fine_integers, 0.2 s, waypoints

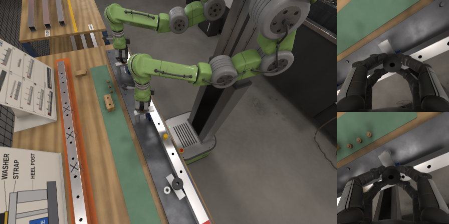R 432 -327 108, -1 0 -100, -41 -91 0, 21, tips 19 -22 143, 18 14 144, -18 12 145, -18 -19 146. L 433 56 109, 0 0 -100, -52 -86 0, 19, tips 20 15 146, 18 -20 145, -18 -16 145, -18 14 145. Base. Camera 561 503 752, -29 -48 -83, -91 41 8
43174,-32668,10826,-30709,6547,124,2073,1894,-2230,14343,1842,1443,14395,-1842,1192,14467,-1842,-1854,14618,43304,5578,10938,-30253,8400,-20,1874,2006,1513,14564,1842,-1961,14542,-1842,-1587,14540,-1842,1442,14503,0,0,0

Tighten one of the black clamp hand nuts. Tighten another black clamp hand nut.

43331,-32447,10995,-30015,9407,47,594,1941,-1981,14243,1842,493,13995,-1842,91,13917,-1842,-504,14068,43396,5613,11025,-29365,11104,24,481,1906,661,14163,1892,-761,14042,-1792,-389,13991,-1792,292,13954,3,-7,1
